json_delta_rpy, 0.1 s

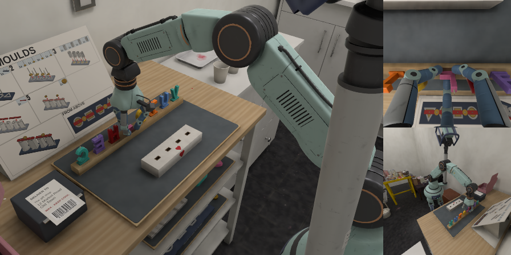R 555 206 51, 0 -1 -100, 23 97 -1, 24, tips 0 -19 147, 17 10 147, -18 10 147. Base. Camera -165 550 691, 60 -49 -63, -60 -80 5

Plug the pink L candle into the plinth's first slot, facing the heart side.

{"arm": {"grip": 0.12, "thumb": {"thumb_x": 0.0, "thumb_y": 1.6, "thumb_z": 0.0}, "index": {"index_x": -1.4, "index_y": -0.8, "index_z": 0.0}, "middle": {"middle_x": -2.0, "middle_y": 1.2, "middle_z": -0.1}}}
